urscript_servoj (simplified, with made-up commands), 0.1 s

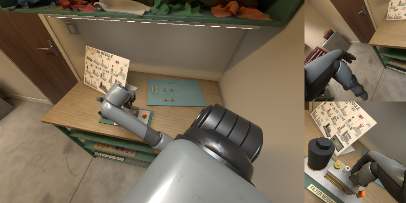R joints 4 9 -15 121 -28 -106 59, 485 -282 129, 3 -2 -100, 59 -81 3, 4, tips 17 34 123, 24 52 124, 6 58 124, -14 43 57. L joints 20 47 -7 128 39 -97 36, 542 272 254, 0 0 -100, -100 0 0, 96, tips 17 13 122, 29 -106 123, 6 -107 125, -18 -107 121. Torso joints 731. Base. Head -48 48. Camera 103 -58 624, 45 -50 -74, -74 -67 0
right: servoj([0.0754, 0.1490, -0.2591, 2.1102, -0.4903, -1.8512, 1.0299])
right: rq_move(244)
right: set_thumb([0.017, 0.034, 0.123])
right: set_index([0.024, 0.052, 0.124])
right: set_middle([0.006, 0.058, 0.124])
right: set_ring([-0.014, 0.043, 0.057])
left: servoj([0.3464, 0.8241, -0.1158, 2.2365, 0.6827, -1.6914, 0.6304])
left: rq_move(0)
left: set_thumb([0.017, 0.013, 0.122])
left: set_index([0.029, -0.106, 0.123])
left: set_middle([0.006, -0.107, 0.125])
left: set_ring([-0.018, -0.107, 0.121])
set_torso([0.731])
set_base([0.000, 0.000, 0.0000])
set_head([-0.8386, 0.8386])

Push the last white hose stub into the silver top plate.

right: servoj([0.0663, 0.1486, -0.2615, 2.1059, -0.4915, -1.8406, 1.0356])
right: rq_move(255)
right: set_thumb([0.017, 0.041, 0.122])
right: set_index([0.024, 0.050, 0.124])
right: set_middle([0.006, 0.052, 0.122])
right: set_ring([-0.013, 0.042, 0.057])
left: servoj([0.3489, 0.8238, -0.1186, 2.2347, 0.6818, -1.6916, 0.6312])
set_base([0.000, 0.000, -0.0002])
